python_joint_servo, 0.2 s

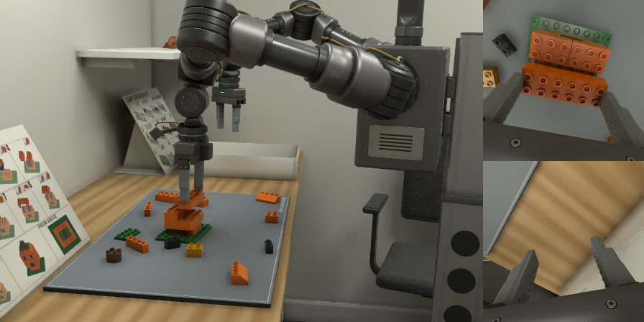R joints 118 19 -121 85 -71 27 -88, 590 -210 976, 0 0 -100, 88 -48 0, 61. L joints 113 37 -120 114 -68 10 -10, 485 278 896, 0 0 -100, 11 -99 0, 89. Torso joints 664. Base. Camera -76 1487 1242, 34 -92 -20, -94 -35 2
right.servo_j([2.051, 0.340, -2.108, 1.481, -1.247, 0.477, -1.542])
right.gripper.move(0.061)
left.servo_j([1.975, 0.650, -2.099, 1.992, -1.195, 0.180, -0.173])
left.gripper.move(0.089)
torso.move(0.664)
base.move(0.000, 0.000, 0.000)

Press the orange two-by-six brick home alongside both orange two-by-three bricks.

right.servo_j([2.050, 0.339, -2.108, 1.480, -1.246, 0.477, -1.542])
left.servo_j([1.964, 0.649, -2.114, 1.991, -1.179, 0.164, -0.173])
left.gripper.move(0.079)
